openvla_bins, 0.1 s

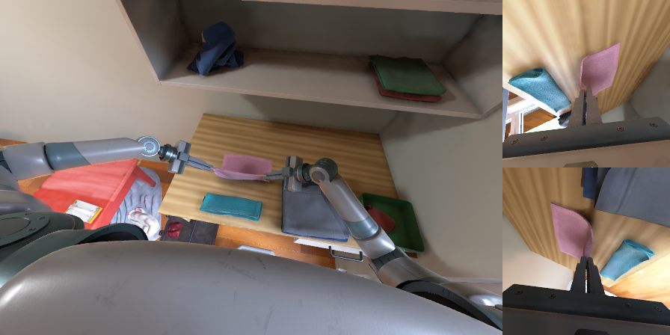R 71 40 738, -62 11 78, -14 96 -24, 4. L -190 2 763, 69 30 66, 19 -95 23, 4. Base. Head 10 58. Camera 1582, 0 -53 -85

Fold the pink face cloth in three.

127 135 129 126 128 128 6 127 135 130 127 127 130 11 128 128 128 128 128
